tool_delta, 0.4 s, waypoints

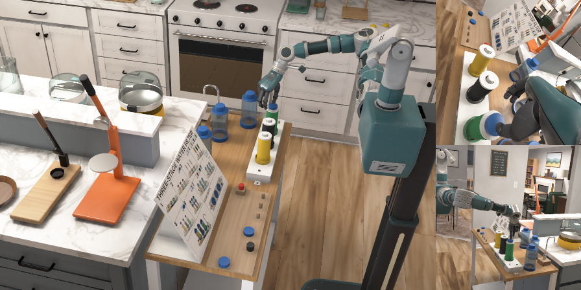R 238 1121 1788, 0 100 0, -72 0 -69, 47, tips 15 15 125, 24 77 125, 6 78 125, -10 40 63, -21 39 57. Base. Camera 2185, 1 60 80, 100 -2 0

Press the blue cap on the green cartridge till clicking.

R500509512500500500499t500500500i500500500m500499500r500500503l500500503 B500500500
